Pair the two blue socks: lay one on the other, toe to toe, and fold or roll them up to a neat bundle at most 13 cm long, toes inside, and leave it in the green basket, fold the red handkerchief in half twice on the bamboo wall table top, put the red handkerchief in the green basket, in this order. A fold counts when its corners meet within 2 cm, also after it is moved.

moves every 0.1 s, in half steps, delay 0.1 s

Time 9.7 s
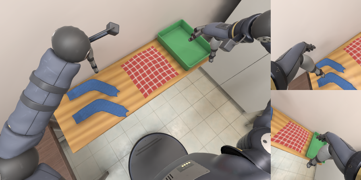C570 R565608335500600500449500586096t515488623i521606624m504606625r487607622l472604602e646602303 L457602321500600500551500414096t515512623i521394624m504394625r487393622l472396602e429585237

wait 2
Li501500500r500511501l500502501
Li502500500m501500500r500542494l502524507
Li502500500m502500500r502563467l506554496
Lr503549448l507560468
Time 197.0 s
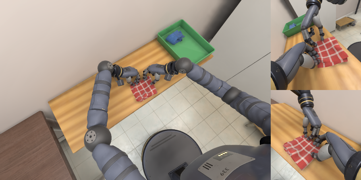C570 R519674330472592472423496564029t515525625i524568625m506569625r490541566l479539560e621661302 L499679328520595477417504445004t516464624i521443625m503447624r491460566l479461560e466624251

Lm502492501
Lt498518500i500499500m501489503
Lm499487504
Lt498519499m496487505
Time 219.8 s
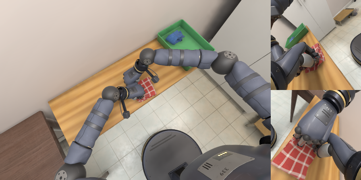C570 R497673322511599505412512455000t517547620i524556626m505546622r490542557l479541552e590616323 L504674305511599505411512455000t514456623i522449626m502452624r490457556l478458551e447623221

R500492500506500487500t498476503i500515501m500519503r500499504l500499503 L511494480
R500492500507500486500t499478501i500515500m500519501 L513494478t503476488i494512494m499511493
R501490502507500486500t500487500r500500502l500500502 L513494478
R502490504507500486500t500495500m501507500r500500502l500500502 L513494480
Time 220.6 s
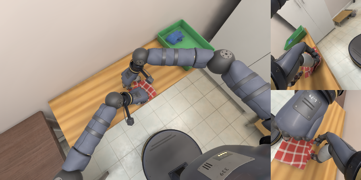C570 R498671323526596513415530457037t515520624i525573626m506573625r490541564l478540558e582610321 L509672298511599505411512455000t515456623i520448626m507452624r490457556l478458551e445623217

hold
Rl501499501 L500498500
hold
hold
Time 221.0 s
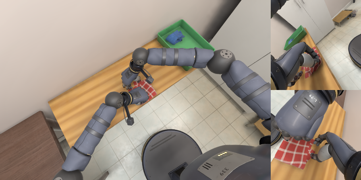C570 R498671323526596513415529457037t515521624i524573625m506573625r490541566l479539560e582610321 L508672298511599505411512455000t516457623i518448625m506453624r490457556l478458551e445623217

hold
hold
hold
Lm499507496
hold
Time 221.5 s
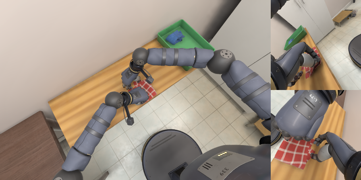C570 R498671323526596513415529457036t515521624i524573625m506573625r490541566l479539560e582610321 L508672298511599505411512455000t518457623i518447625m506455622r490457556l478458551e445623217

hold
R500502494 L496500502505500491500
R499506487 L494502502510500481500
R498508486 L493502503511500478500
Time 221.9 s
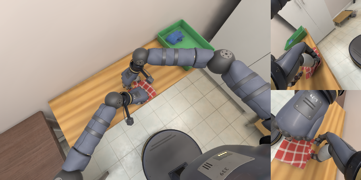C570 R498671323526596513415529457036t515521624i524573625m506573625r490541566l479539560e582610321 L508671298513599507412515455000t517456623i517446626m505458621r490457556l478458551e445623216

R498508486 L491502504511500478500
R501510487 L491502506511500478500
R501510487 L493504505511498478500
R501514491 L495502504511500480500
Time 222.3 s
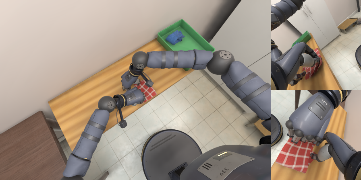C570 R498673320526596513415529457036t515521624i524573625m506573625r490541566l479539560e582611320 L507672299529594515416533457000t517456623i517446626m505458621r490457556l478458551e446629210

R500518494 L494502502510500483500
R498520496
R495518498 L499502503501500497500
R487510494 L501500502
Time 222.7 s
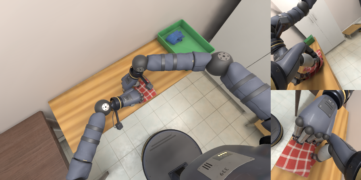C570 R497676318526596513415529457036t515521624i524573625m506573625r490541566l479539560e582614320 L506672300540589521420545460000t517456623i517446626m505458621r490457556l478458551e447634207

R481502490
R478502489i500502501
R478502489
R478502489
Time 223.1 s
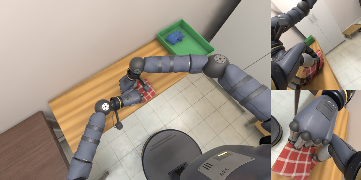C570 R494678317526596513415529457035t515521624i523570625m506572625r490541566l479539560e578614318 L507672300540589521420545460000t517456623i517446626m505458621r490457556l478458551e448634207

R479502491i501504501
R487502494
Ri501505501
Ri500506501
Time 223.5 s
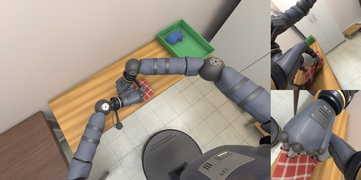C570 R490678315526596513415529457035t515521625i524570625m506572625r490541566l479539560e574615315 L507672300540589521420545460000t517456623i516446626m505458621r490457556l478458551e448634207

hold
R500502500499500503500
R501504502497498508500i501506501e515500509
R503506503494496511500i501506501
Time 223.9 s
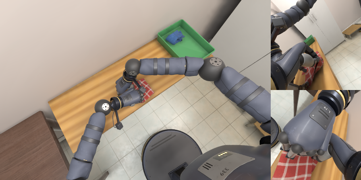C570 R490677315525596513415528456036t515521625i523571625m506573625r490541566l479539560e575615315 L507672300540589521420545460000t517456623i516446626m505458621r490457556l478458551e448634207

R506506504491496515500
R506508504490496517500i501506501
R506510504490496517500
R505510502492496516500i500506500
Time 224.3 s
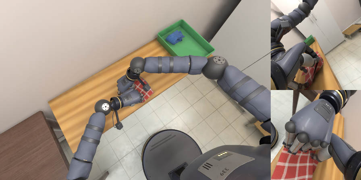C570 R490678315514599507413516453036t515521625i524572626m506573625r490541566l479539560e580617318 L507672300540589521420545460000t517456623i516446626m505458621r490457556l478458551e448634207

R507510501491494515500
R505510502493496514500
R503508501497498508500
hold
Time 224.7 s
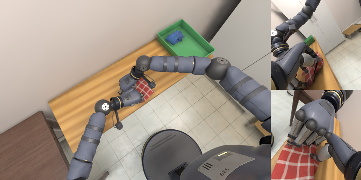C570 R491679315502600501414503449037t515521625i524574625m506573625r490541566l479539560e586622320 L507672300540589521420545460000t517456623i516446626m505458621r490457556l478458551e448634207

hold
Rt500502500m500499500
Rt500510500i500491500m500490500
Rt500512500i500489500m500488500
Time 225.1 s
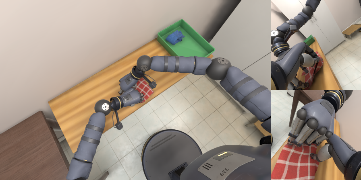C570 R491679315502600501414502449038t515522624i524575625m506572625r490541566l479539560e587622320 L507672300540589521420545460000t517456623i516446626m505458621r490457556l478458551e448634207

Rt500512500i500488500m500489500
Rt500505500i500492500m500495500
Rt500500499i500494500m500497500
Rt501504499i500498500
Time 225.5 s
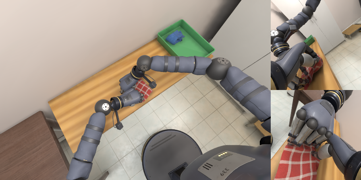C570 R491679315502600501414502449016t515531625i524563626m506560625r490541566l479539560e587622320 L507672300540589521420545460000t517456623i516446626m505458621r490457556l478458551e448634207

Rt502517495i499494498m500493497r500500498l500501498
Rt503528490i498489495m499489494r500500497l500500497
Rt503527489i498488495m499489494l501500497
Rt502514494i498492497m500494498r500500497l501500497
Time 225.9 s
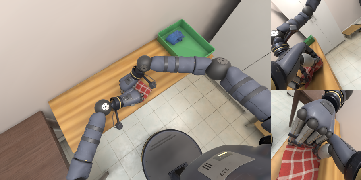C570 R491679315502600501414502449000t516544621i523557624m506553622r490541564l479539558e587623320 L507672300540589521420545460000t517456623i516446626m505458621r490457556l478458551e448634207

Rt502510496i498493498m500497499r500500497
Rt501508497r500500497l500500498
Rt501505498i499495498m500499500r500500497l500500498
Rt501501500i500497499m500501501l500500498
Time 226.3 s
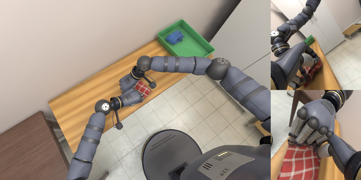C570 R491679315501600501414502449000t515545621i523558624m506551622r490540561l479539555e587623320 L507672300540589521420545460000t517456623i516446626m505458621r490457556l478458551e448634207

Rt500499501i500498500m500502502r500501497l500501498
Rt501507498i499494499m500498500r499501499
Rt502517492i498489496m500493496r499501499l500501499
Rt503519491i498488495m500491495r500501499l500501499
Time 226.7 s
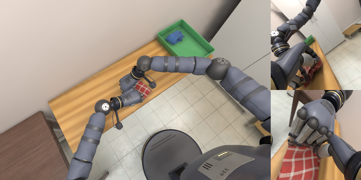C570 R491679315501600501414502449000t515544622i523557625m506551623r490541558l479540552e587623320 L507672300540589521420545460000t517456623i516446626m505458621r490457556l478458551e448634207

Rt503519491m499492496
Ri498488495r500501499l500501499
Rt502519491i497487495
hold
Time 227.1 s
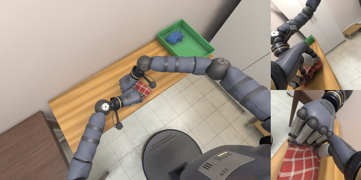C570 R491679315501600501414502449000t516545621i524557625m505547621r490542557l478541551e587623320 L507672300540589521420545460000t517456623i516446626m505458621r490457556l478458551e448634207

R502504499r500501499
R503496501m500495497
R505486502t503519491
R506480504
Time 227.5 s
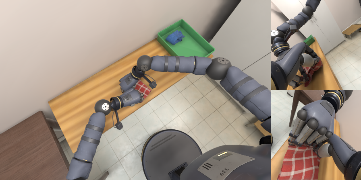C570 R491678315502600501414502449000t515546621i523557625m505547621r490543556l478542551e587622320 L507672300540589521420545460000t517456623i516446626m505458621r490457556l478458551e448634207

R506478504
R509478507i498486495m500494497
R515480509
R519480514
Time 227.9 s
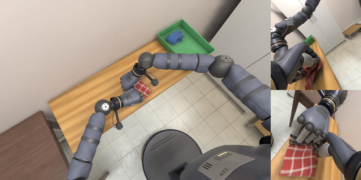C570 R493674317502600501414502449000t516546622i523557625m505547621r490543556l478542551e589620321 L507672300540589521420545460000t517456623i516446626m505458621r490457556l478458551e448634207

R520480513t503519490
R521482515
R518484512
R512490508
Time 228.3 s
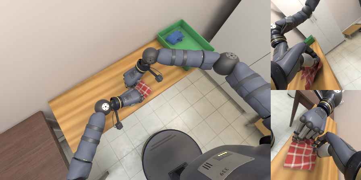C570 R497670320501600501414502449000t516546622i524557625m505547621r490543556l478542551e593619323 L507672300540589521420545460000t517456623i516446626m505458621r490457556l478458551e448634207

hold
hold
hold
R511494500498510501500e521488509
R522490502498520501500e538486515 Lt500483492i504514495m500500499r500500501l501501501
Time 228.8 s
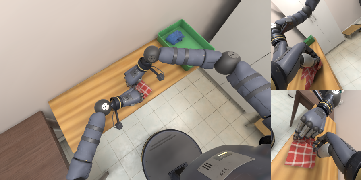C570 R498669320502600501414502449000t516546621i524557625m505547621r490543556l478542551e594618324 L506672300540589521420545460000t517456623i516446626m505458621r490457556l478458551e448634207

R529486503501526502500 Lt499502499i505502499m501487503r500503503l500500503
R530488501499526503500 Lt497519501i504484500m501478503r500502505l501502507
R526488500498524501500 Lt495524501i502481499m502475503r500502508l500501504
R522490500500520500500 Lt497522501i502482499m501480502l500501502
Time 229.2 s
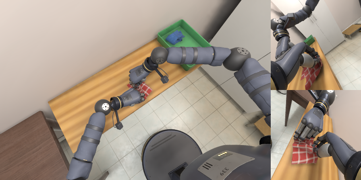C570 R504666321500600500406500465000t516546621i524557625m505547621r490543556l478542551e604616327 L507672300540589521420545460001t517461623i522443626m505446623r490459559l478459554e448634207

R513492501500512500500 Lt499510500i501492499r500500504l500500502
L499496498t500502500i500498500
L491482495496500506500m500499500e488476498
R499502498500500500500 L480468493493498514500l500501501
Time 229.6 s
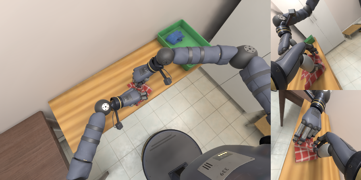C570 R507665321500600500403500474000t516546621i524557625m505547621r490543556l478542551e608614328 L507672300540589521420545460039t515480624i524426625m506426625r490460566l478460558e447634207

L473474498489492520500
L470488506487486520500
L464498512483480522500l501500501
L457502515482478525500
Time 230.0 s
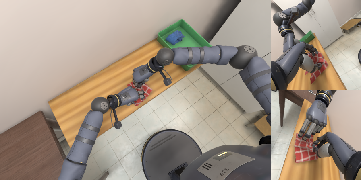C570 R507665321500600500403500474000t516546621i524557625m505547621r490543556l478542551e608614328 L501667300528595515418532452038t515480624i523427625m506426625r490460566l478461559e444625208

L453502517482476525500
L454502519484476524500
L461500516487480520500
L470500512489484515500
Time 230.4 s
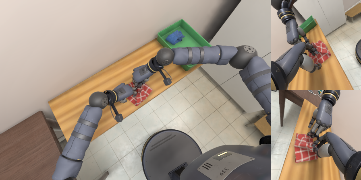C570 R507665321500600500403500474000t516546621i524557625m505547621r490543556l478542551e608614328 L490668303508600505425509435038t515480624i523427625m506426625r490460566l479461560e443619212

L483500507493492509500
hold
hold
L500500500
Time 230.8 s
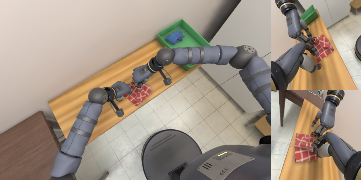C570 R507665321500600500403500474000t516546621i524557625m505547621r490543556l478542551e608614328 L485668304500600500429500430038t515480624i523427625m506426625r490460566l479461560e443616214

R502500499500502500500 Lt500498500i500502500m500502500
R510502498500512500500 L504504505502498499500t501494499m500503499l500500499
R517506495500524500500 L509508511504496498500t500498500m500502500l500501500
R523508493500532500500 L512510513503496497500t500494499i500503499m500503499l500500499
R525508492500534500500 L512510513503496497500t500502501i500499501m500499501l500500501e503504507
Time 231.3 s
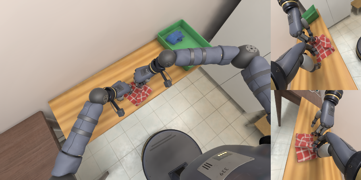C570 R508666320500600500401500483000t516546621i524557625m505547621r490543556l478542551e611614329 L486669306501600501430501429032t515476624i523429625m506429625r490460566l479461559e443617215

R525508492500536500500 L509512511503496497500i500499501m500499501e502502506
R524508490500536500500 L507512512
R524510490500536500500 L509512511502498499500t500501500
R522510491500534500500e513506499 L509512511504498498500
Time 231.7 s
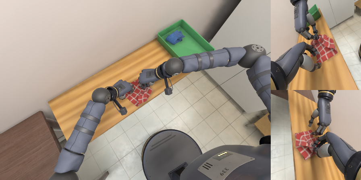C570 R514668318500600500401500510000t516546621i524557625m505547621r490543556l478542551e617614329 L488672309503600503432504427034t515477625i523428626m506428626r490460566l479461560e444618216

R521508494500530500500e511502500 L509512511503498497500l500500499
R517504493500524500500e508506499 L506510510
R509502496500514500500 L503506507
L502502504502500499500
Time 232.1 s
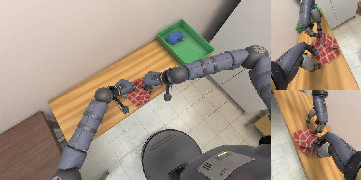C570 R518669317500600500405500532000t516546621i524557625m505547621r490543556l478542551e620616329 L490674311505600505433506426034t515478624i523428626m506428626r490460566l478461560e445620218

hold
hold
L502512499498500501500
L502522499
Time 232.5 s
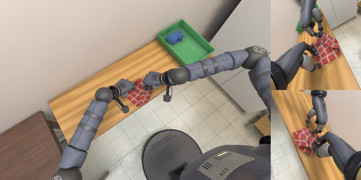C570 R519670317500600500406500534000t516546621i524557625m505547621r490543556l478542551e620616329 L490675312505600505433507426034t515478624i523428626m506428626r490460566l478461559e445621218

L503526501499500503500
L501524502499500503500
L503514501
hold
